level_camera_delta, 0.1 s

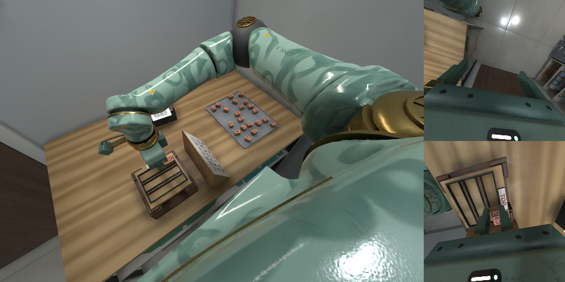R -162 449 224, 0 100 -1, -58 0 82, 21. L -520 211 -171, 0 100 0, -76 0 -65, 110. Base. Head -40 56. Camera 559, 0 83 56, 100 0 0

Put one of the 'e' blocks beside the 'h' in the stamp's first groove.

R502508501500500500479 L500500500 B500500500
